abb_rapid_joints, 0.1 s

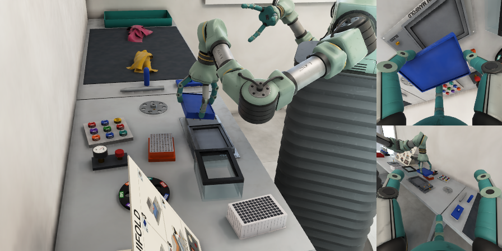R joints 9 38 22 128 -93 84 -130, 396 -209 290, 38 92 -7, 87 -38 -30, 142, tips 0 -82 147, 71 41 147, -71 41 147. L joints 58 52 -47 115 124 -139 44, 472 311 138, 15 3 -99, -51 86 -5, 103, tips 0 60 148, 52 -30 147, -51 -30 147. Torso joints 416. Base. Camera 152 1350 683, 28 -82 -50, -94 -33 2
T_ROB_R: MoveAbsJ [8.6,37.9,21.5,128.3,-93.4,84.2,-129.9], vmax, fine, tool0;
T_ROB_R: g_MoveTo 142.1;
T_ROB_R: Set_thumb [0.0,-81.8,146.7];
T_ROB_R: Set_index [70.7,40.8,146.7];
T_ROB_R: Set_middle [-70.7,40.8,146.7];
T_ROB_L: MoveAbsJ [58.3,52.5,-47.2,115.0,124.0,-139.3,44.3], vmax, fine, tool0;
T_ROB_L: g_MoveTo 103.0;
T_ROB_L: Set_thumb [0.0,59.7,147.9];
T_ROB_L: Set_index [51.8,-29.7,147.0];
T_ROB_L: Set_middle [-51.1,-29.7,146.8];
Set_torso [415.8];
Set_base [0.0,0.0,0.0];

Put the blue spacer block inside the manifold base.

T_ROB_R: MoveAbsJ [8.6,37.9,21.5,128.3,-93.4,84.2,-130.0], vmax, fine, tool0;
T_ROB_L: MoveAbsJ [50.2,50.2,-42.8,114.8,116.9,-138.2,41.3], vmax, fine, tool0;
T_ROB_L: g_MoveTo 88.1;
T_ROB_L: Set_thumb [0.0,49.2,147.9];
T_ROB_L: Set_index [23.8,-20.6,145.0];
T_ROB_L: Set_middle [-23.3,-20.4,143.8];
